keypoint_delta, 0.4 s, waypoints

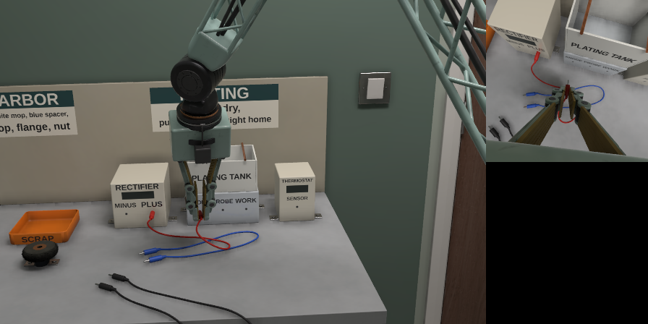R -107 492 1142, -6 95 30, 98 0 18, 10. Base. Camera 584, -1 32 95, 100 2 0

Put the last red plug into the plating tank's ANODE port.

R486523541519500507500500498 B500500500
